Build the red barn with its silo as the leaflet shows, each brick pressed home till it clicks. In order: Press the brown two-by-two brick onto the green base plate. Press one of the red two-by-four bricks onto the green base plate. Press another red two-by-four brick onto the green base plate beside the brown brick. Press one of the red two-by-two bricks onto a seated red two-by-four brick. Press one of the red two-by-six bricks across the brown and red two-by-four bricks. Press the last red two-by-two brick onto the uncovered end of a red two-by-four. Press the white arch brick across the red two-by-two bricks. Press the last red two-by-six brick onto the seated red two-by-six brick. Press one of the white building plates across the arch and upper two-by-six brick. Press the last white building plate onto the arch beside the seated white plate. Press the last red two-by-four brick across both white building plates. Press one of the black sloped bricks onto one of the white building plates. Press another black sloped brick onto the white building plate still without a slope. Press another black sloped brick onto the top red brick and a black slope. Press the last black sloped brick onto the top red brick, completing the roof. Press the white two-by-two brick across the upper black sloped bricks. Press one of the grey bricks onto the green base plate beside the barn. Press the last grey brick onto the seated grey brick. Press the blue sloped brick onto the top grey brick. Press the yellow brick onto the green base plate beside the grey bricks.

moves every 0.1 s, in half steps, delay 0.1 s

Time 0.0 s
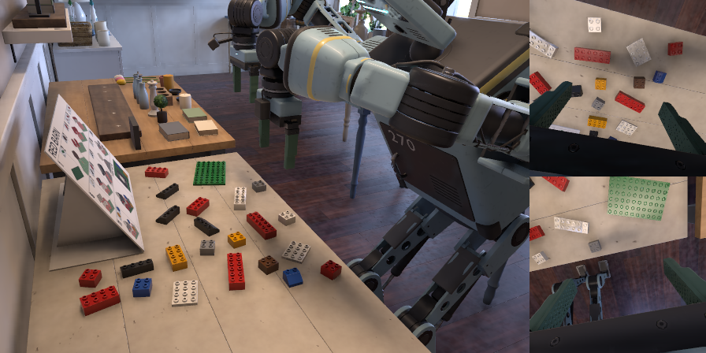C526 R486577534500600500459500591110e529516597 L506584448500600500541500409110e558540393

hold
L508500485500492500500
L518500463500478500500
L529498436500464500500
L539498417500454500500
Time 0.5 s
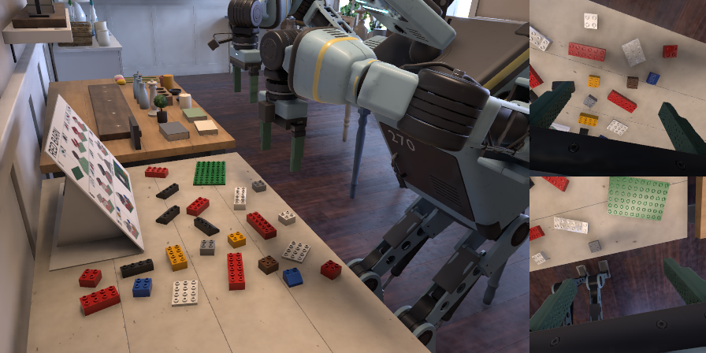C526 R486577534500600500459500591110e529516597 L508584443500600500551500414110e560540390

L542498409500448500500
L543498407500446500500
L545498406501446499500e569498436
L545500406501446499500e573498440
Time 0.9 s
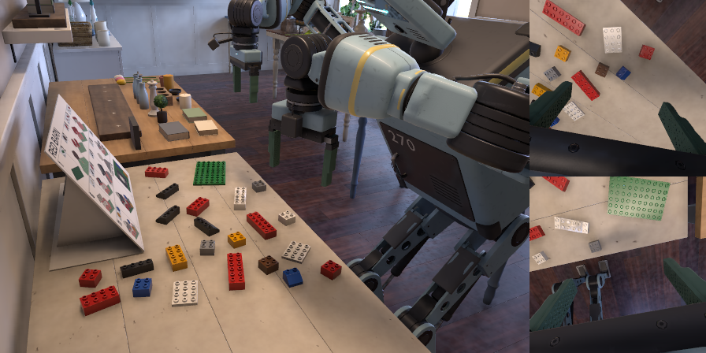C526 R486577534500600500459500591110e529516597 L518584424500600500579500439110e572541375

L543498407500446500500e571502447
L542498409499448499500e569504454
L537498421499456499500e561504464
L529500439500466500500e547506474
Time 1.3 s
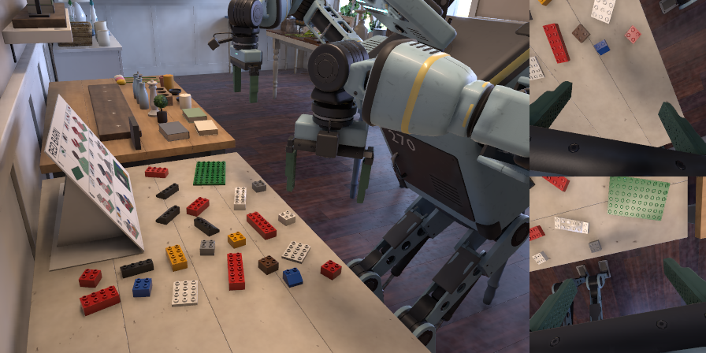C526 R486577534500600500459500591110e529516597 L527584404500600500597500475110e588541363

L516500464500478500500e529504485
L506500486
hold
hold
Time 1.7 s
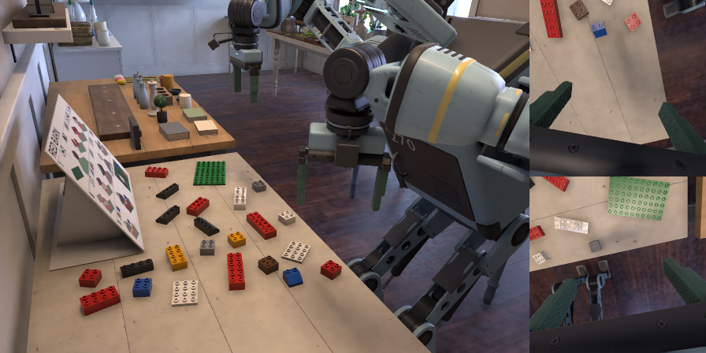C526 R486577534500600500459500591110e529516597 L530584398500600500599500488110e595542359

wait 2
R500500503
R498498507500502500500
R498498513499504501500
R498496518499506501500
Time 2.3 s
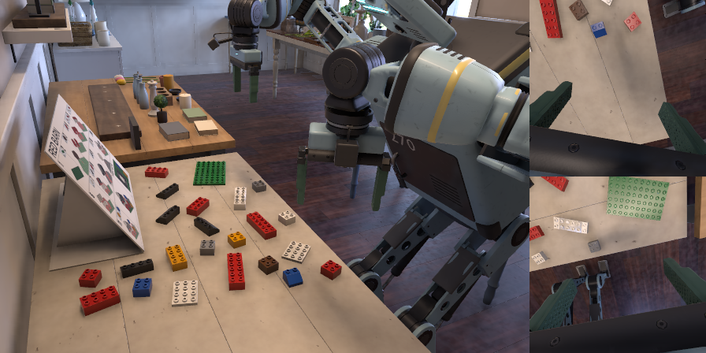C526 R486577534500600501460500591110e529516598 L530584398500600500599500487110e595542359

R496496522499506501500e515504516
R496496525497506503500e518504517
R497496530496508501500e520508522
R497496532496510501500e520512525
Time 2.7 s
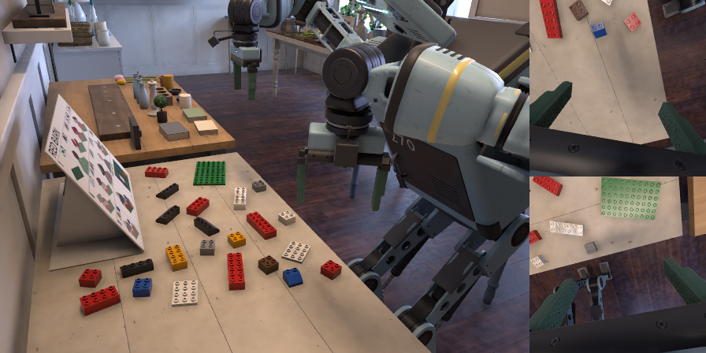C526 R485576539499600499464501593110e532517601 L530584398500600500599500487110e595542359

R495498537496510501500e520516528
R498500540496510501500e521518529
R501502540494510500500e522522531
R502504538493510498500e522526531
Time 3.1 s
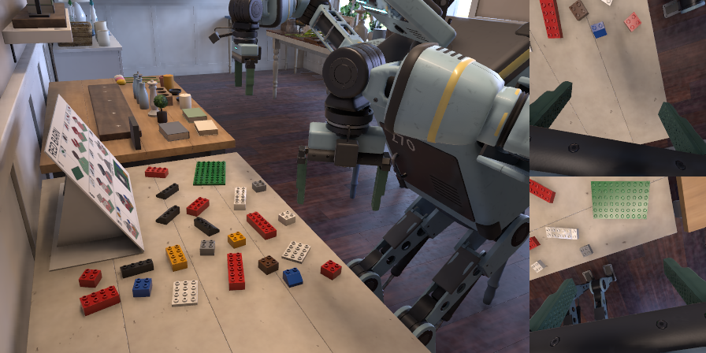C526 R484576547498600495471504595110e536520607 L530584398500600500599500487110e595542359

R502506538492510500500e522530531
R501508537492510500500e521534532
R504512534490510498500e520538531
R504516531489508497500e517540528
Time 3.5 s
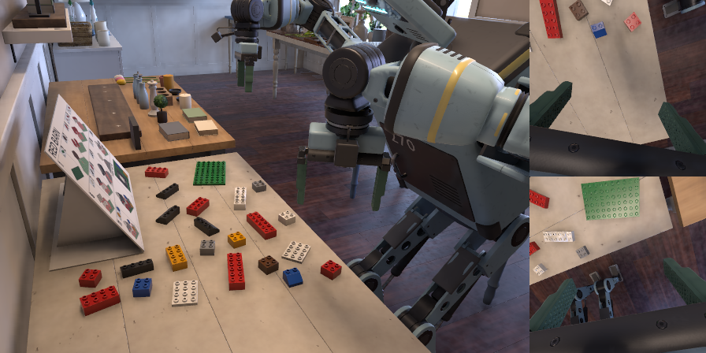C526 R485577555498599489478510597110e541527614 L530584398500600500599500487110e595542359

R504520526489506497500e513546526
R505522517489504497500e509550525
R505526512489504497500e505552520
R504528504489502497500e501552516
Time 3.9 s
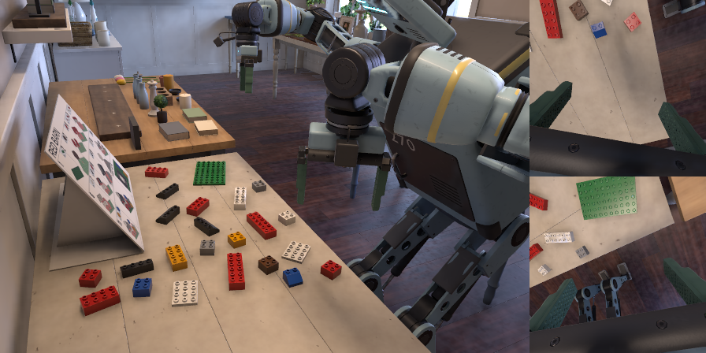C526 R486581560500598480483519597110e544537620 L530584398500600500599500487110e595542359

R504528496489498494500e495552512
R503528489489496494500e488554508
R501528480488496495500e486556505
R500530470488496495500e476556497
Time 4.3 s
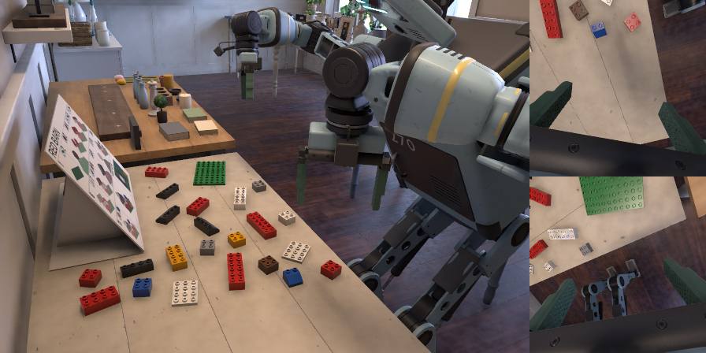C526 R487587559503596472483528594110e543549623 L530584398500600500599500487110e595542359

R501528462489494494500e469552493
R500526455491492492500e465546485
R500522449492490494500e463542482
R500518446493488495500e462536478 Le501498501
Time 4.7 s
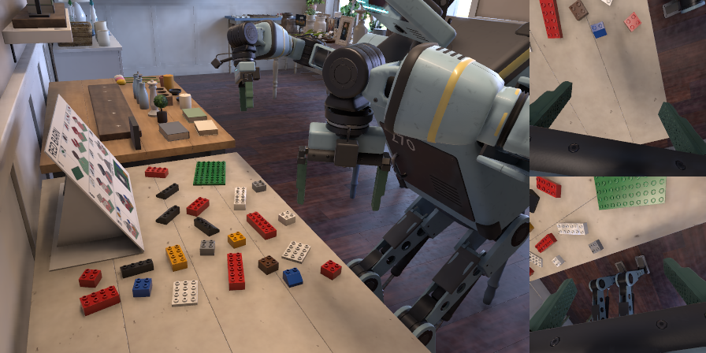C526 R487593552509593464481537591110e537560622 L530584398500600500599500487110e595542359

R502514442495488497500e459528475
R502508442497486500500e456520472
R503508441500486500500e455514468
R503502441503486500500e454504466
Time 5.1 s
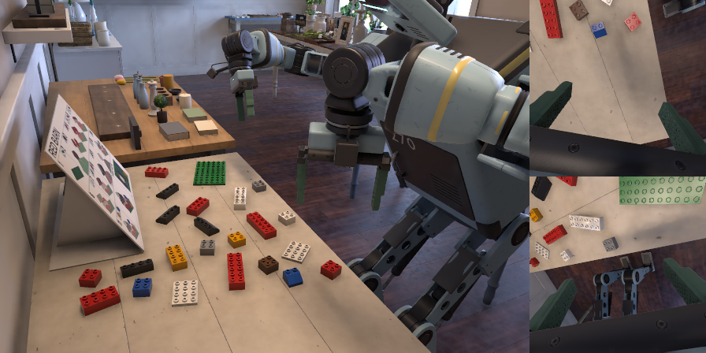C526 R487596539515591462473541587110e528566616 L530584398500600500599500487110e595542359

R505498442504484502500e455496465
R506496446505484503500e457490461
R505496452507486505500e462486464
R505496455508486506500e465476464
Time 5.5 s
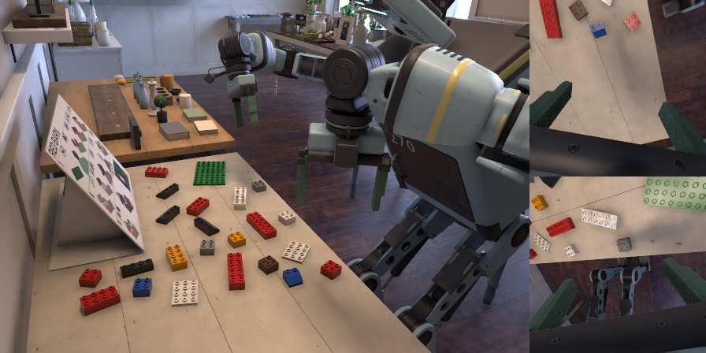C526 R488596527518593467463538585110e518566608 L530584398500600500599500487110e595542359

R505494458510486505500e465474461
R503490462511488506500e468470461
R503492468512490508500e473470467
R503490473512490511500e478468469
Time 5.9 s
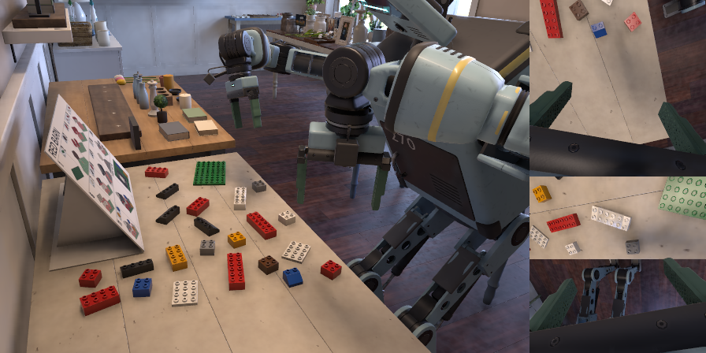C526 R489595518517595475453530583110e511560600 L530584398500600500599500487110e595541359

R501488477512490511500e482466471 Le500500500
R500490482511492509500e486466472
R499492487512494508500e489468475
R499490490511496509500e491466475
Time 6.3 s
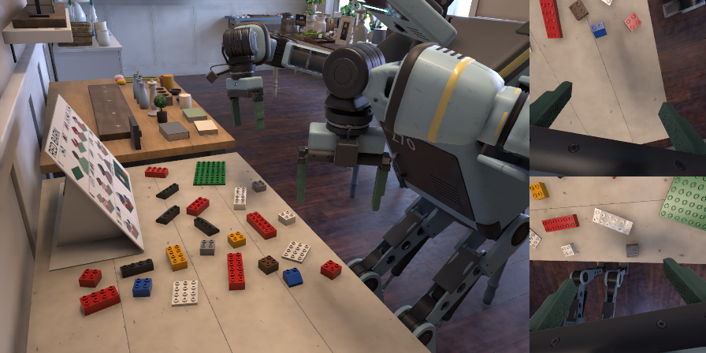C526 R489593513511598485445519582110e507553593 L530584398500600500599500487110e595542359

R499490490511496509500e494464478
R499492493509496508500e495470480
R497490494509496508500e497474484
R497492497508498506500e499474487
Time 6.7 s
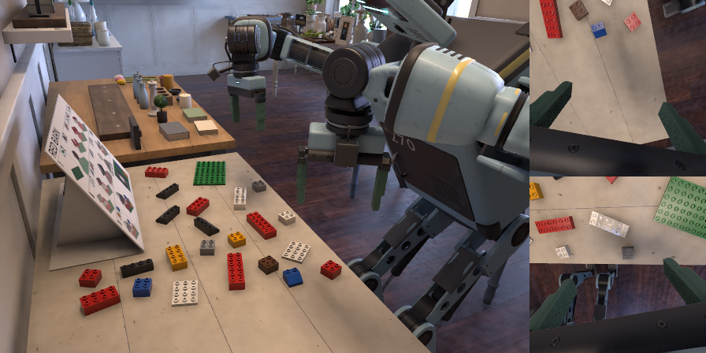C526 R489591511505600494442508581110e506546589 L530584398500600500599500487110e595542359

R496494498507498505500e499478487
R497496500504500504500
R499496499504500504500
R500498500
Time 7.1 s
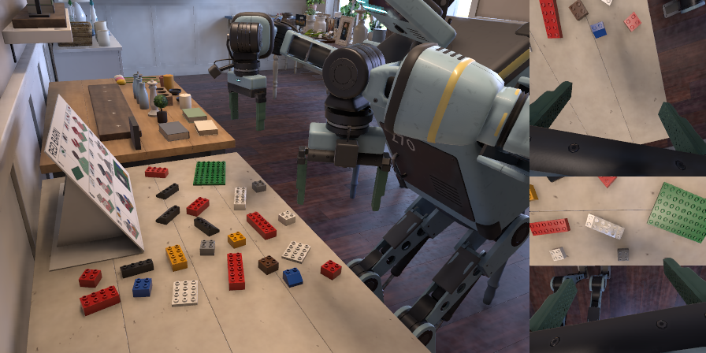C526 R488589511501600499441502580110e505542586 L530584398500600500599500487110e595542359

hold
hold
R503514476
R504528451500500500460e481494458
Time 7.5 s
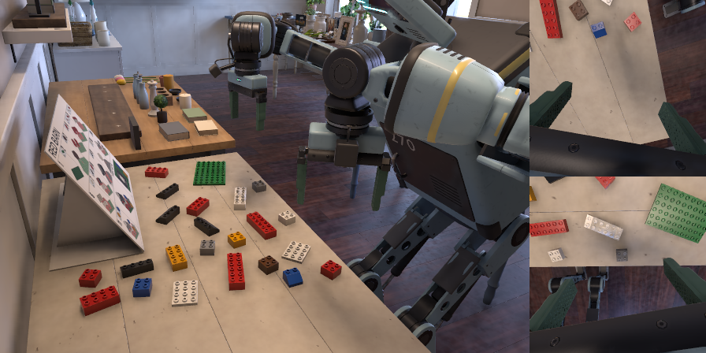C526 R488589511500600500441500580110e505542586 L530584398500600500599500487110e595542359

R505542428500500500460e474496438
R506548414500500500460e470500422
R508554410500500500460
R508552410499500501472
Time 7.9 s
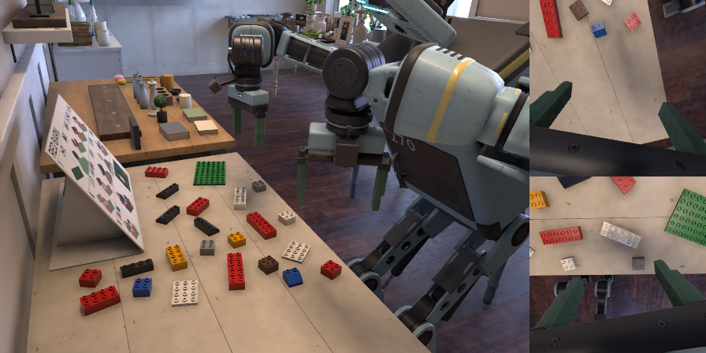C526 R490597497501600500441500580081e500541573 L530584398500600500599500487110e595542359

R509552408
R509552408
R508552410500500500500e489520410
R508552410e495522408
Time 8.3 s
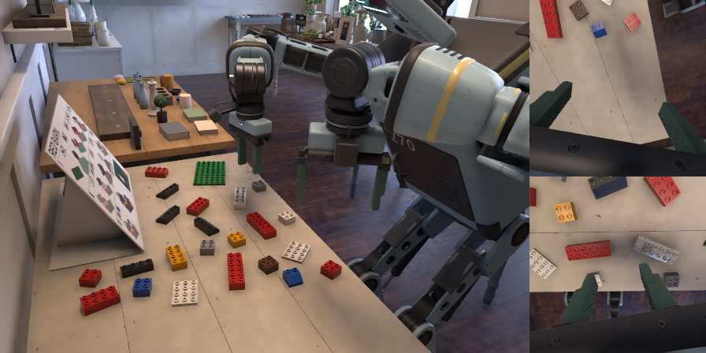C526 R491608477500600500441500580053e495545554 L530584398500600500599500487110e595542359

R508554410e501524408
R508554410
R509550411
R507548415
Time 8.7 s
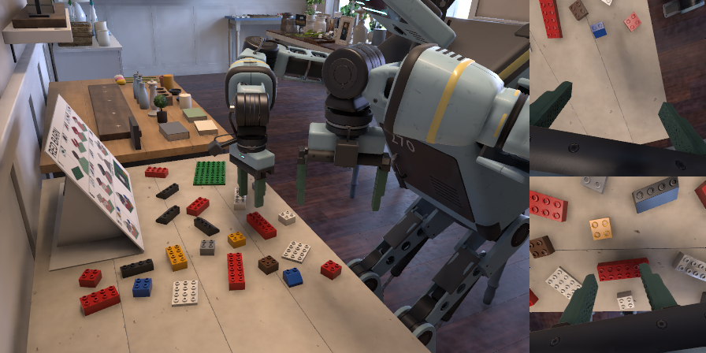C526 R493620458500600501441500580053e495551533 L530584398500600500599500487110e595542359

R505542431
R506530449
R503514473
hold
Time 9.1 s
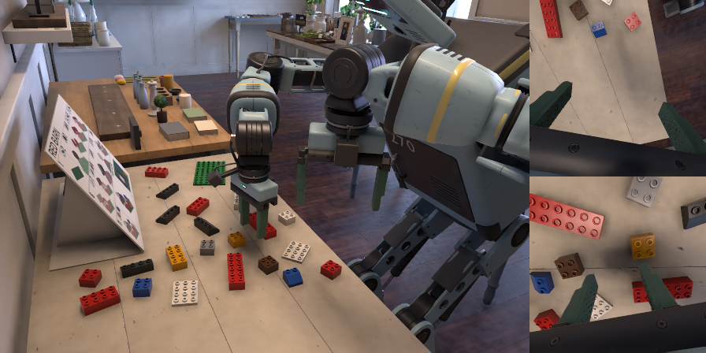C526 R495629443500600501441500580053e498558518 L530584398500600500599500487110e595542359

hold
hold
hold
B500505501
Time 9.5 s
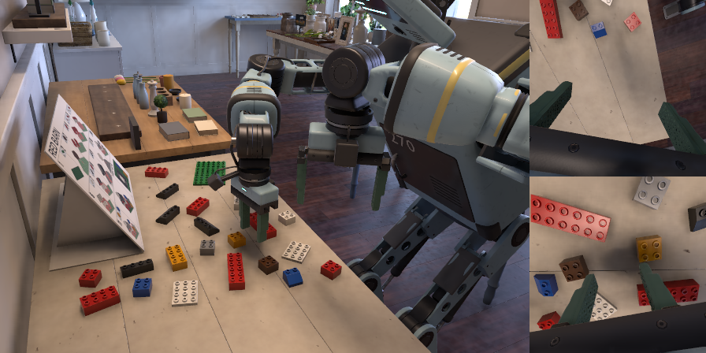C526 R495629442500600500441500580053e499559517 L530584398500600500599500487110e595542359

B499513501
B498521502
B498526503
B498528503
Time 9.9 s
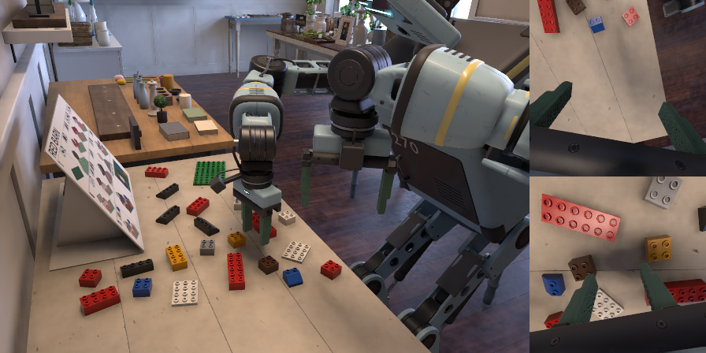C526 R497629437500600500440500580053e501559513 L533584393500600500599500488110e597542355

B498525502
B499518502
B499510501
hold
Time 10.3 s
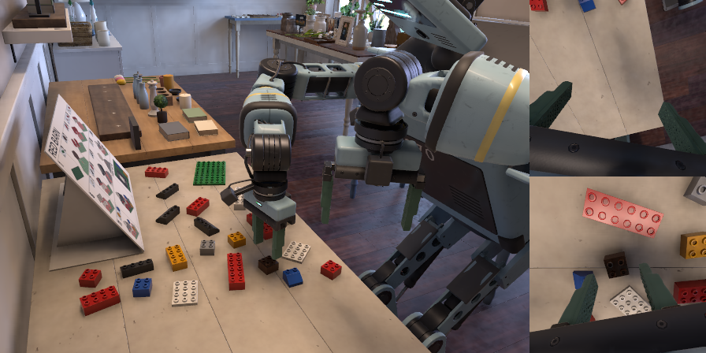C526 R503629426500600500440500580053e506559502 L539584383500600500599500489110e604542345

hold
hold
hold
hold
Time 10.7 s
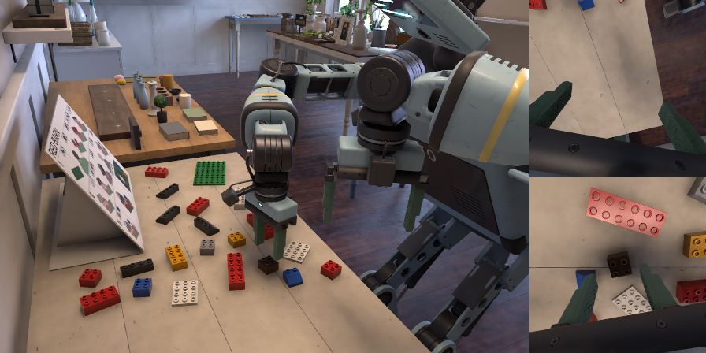C526 R503629426500600500440500580053e506558502 L539584383500600500599500488110e604542345

R500518503
R500536506
R501546504500498500500
R501540501
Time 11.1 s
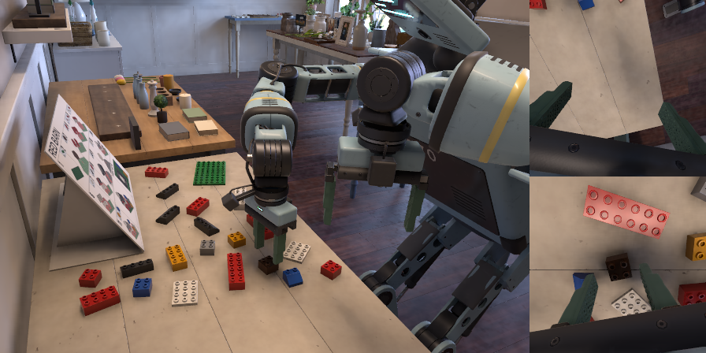C526 R503633427500600500440500580053e506561502 L539584383500600500599500489110e604542345

R501530501
R500518500
R500510500
R500504500
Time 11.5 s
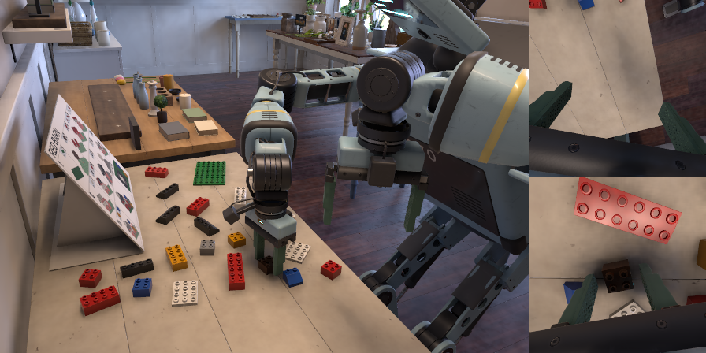C526 R503640427500600500439500579053e506565502 L539584383500600500599500489110e604542345

hold
R500500500500500500460
R500500500500500500460
R500500500500500500460
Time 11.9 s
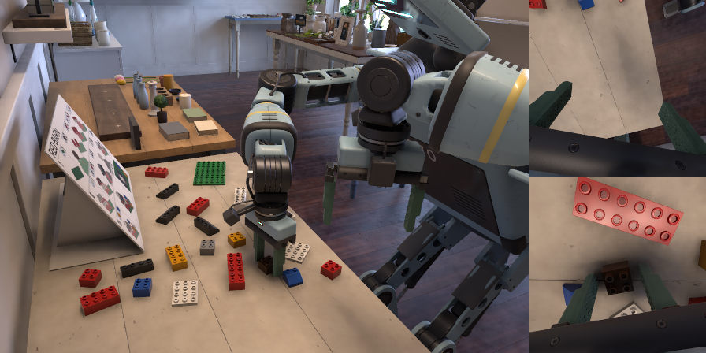C526 R503640427500600500439500579047e506565502 L539584383500600500599500489110e604542345

R500500500500500500468
hold
hold
R495474507500498500500
R490452519500496500500e492466524
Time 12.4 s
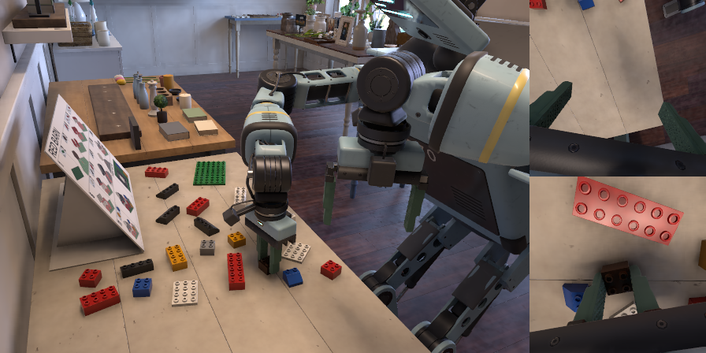C526 R503640427500600500439500579030e506565502 L539584383500600500599500489110e604542345

R479450548500488500500e483464550
R468466575500480500500e479472575
R458480591500476500500
R456490598501476499500
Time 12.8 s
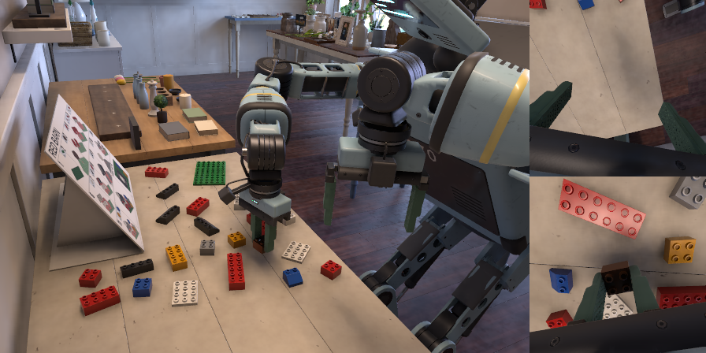C526 R499631436500600500432500574030e503559512 L539584382500600500599500489110e604542345

R458496600501476499500
R456496598500474500500e495490593
R456496598501474501500
R456494598501474501500
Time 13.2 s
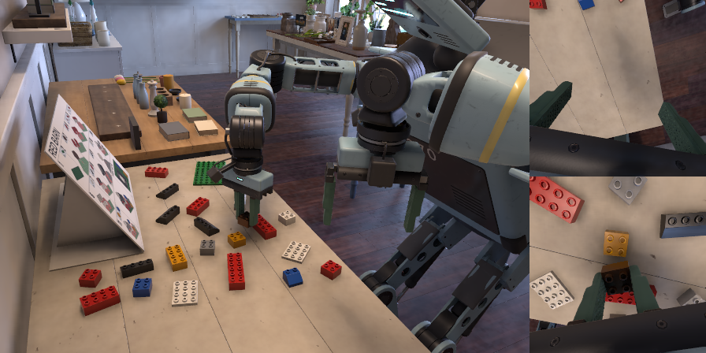C526 R490630458500600499420500560030e500557533 L539584383500600500599500488110e604542345

R455494600500474500500
R455496600500474500500e514498581
R455496600501476499500
R455494597501476501500
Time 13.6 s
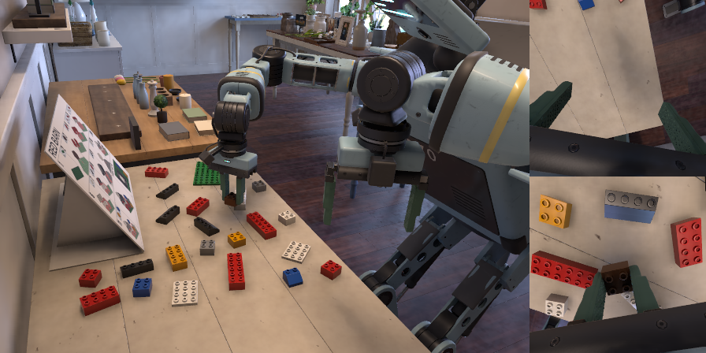C526 R480629479500600499410500543030e502557552 L539584383500600500599500489110e604542345

R456496598501474501500
R456496598500474500500e524502562
R456496598500474500500e526502560
R455494600501474501500e525500552
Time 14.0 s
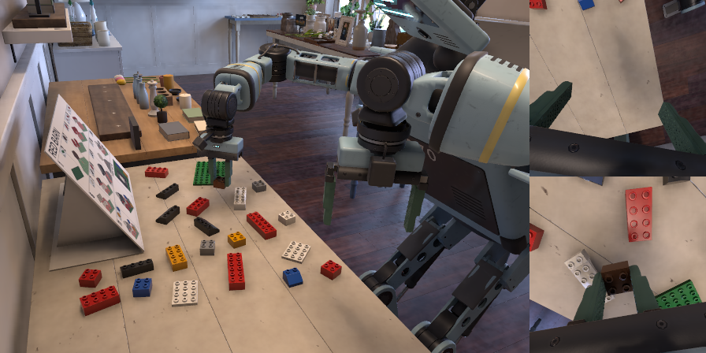C526 R471627500500600500403500525030e507558567 L539584383500600500599500488110e604542345

R455494600501474501500
R456498598500474500500
R460510593500476500500
R463522579501480501500
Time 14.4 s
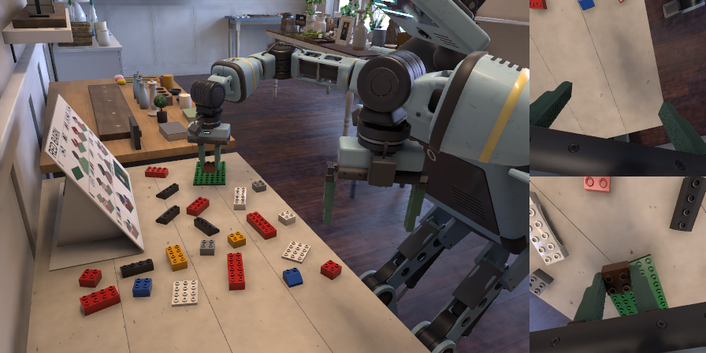C526 R461627521500600499400500506030e513559577 L539584383500600500599500489110e604542345

R476536551501486501500
R489544523
R497530508
R499510501
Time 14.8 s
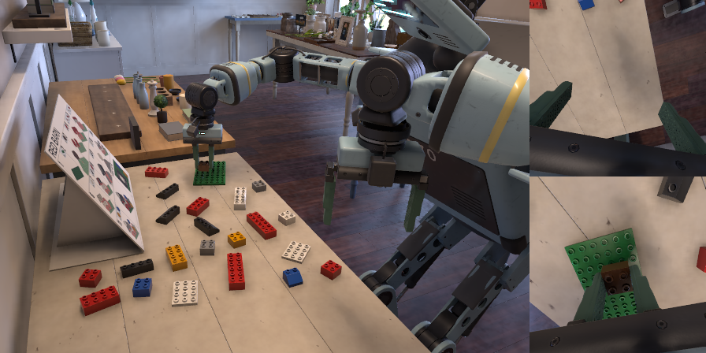C526 R456633533500600500400500496030e515562581 L539584383500600500599500489110e604542345

hold
hold
R501506499501496499500e495496494
R503510497501492499500e493496493
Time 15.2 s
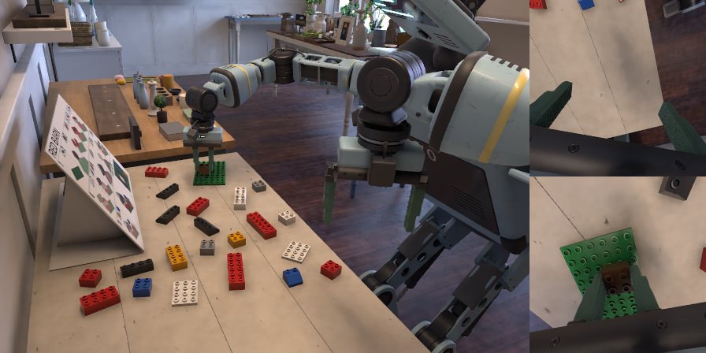C526 R455635533500600500400500496030e515563580 L539584383500600500599500489110e604542345

R501510499
R499510499500498500500
R500514500
R500518500
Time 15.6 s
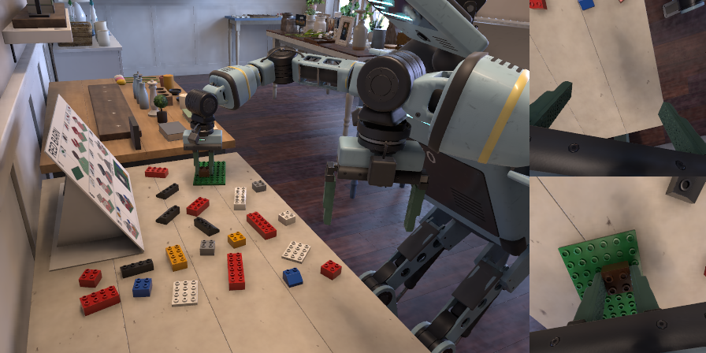C526 R456637533501600501400501492030e514562580 L539584383500600500599500489110e604543345

R500522500
R500532500
R500532500
R500534500
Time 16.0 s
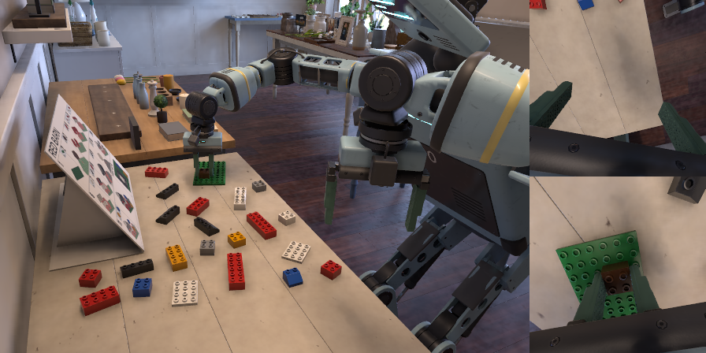C526 R456639533500600500400500492030e514563579 L540584383500600500599500488110e604543345

R501522501
R501508501
R500506500
R500504500
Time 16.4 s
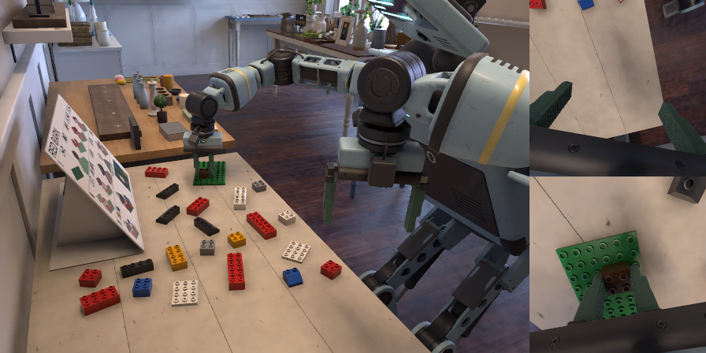C526 R456639533500600500400500492030e514563579 L539584383500600500599500489110e604543345

hold
hold
R501504499500500500515
hold
hold
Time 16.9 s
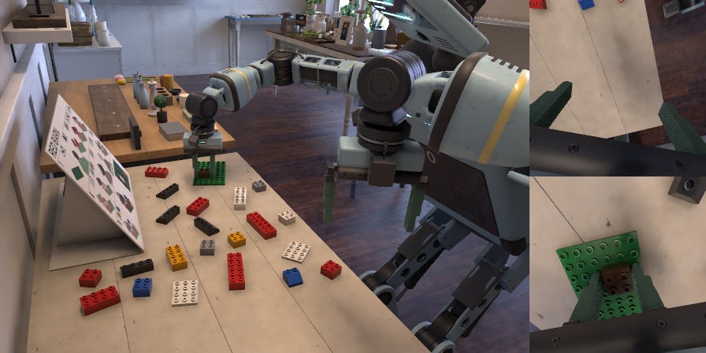C526 R456639533500600500400500492044e514564579 L539584383500600500599500489110e604543345

hold
R501490499500498500500
R500468492500494500500
R499456472500480500500
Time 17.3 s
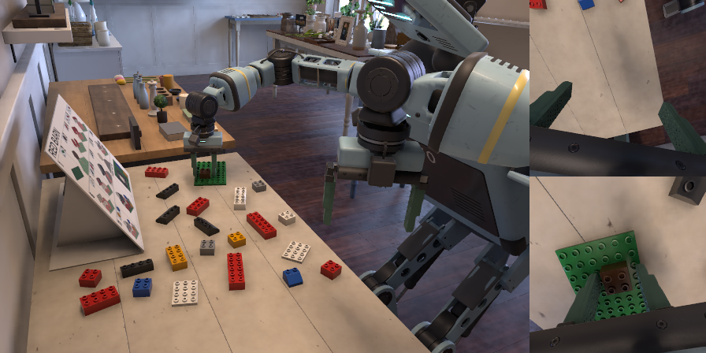C526 R456637533500600500400501491045e514563580 L539584383500600500599500489110e604543345

R502460442500460500500
R502472418500446500500
R502486407500440500500e468488440
R502496404500436500540
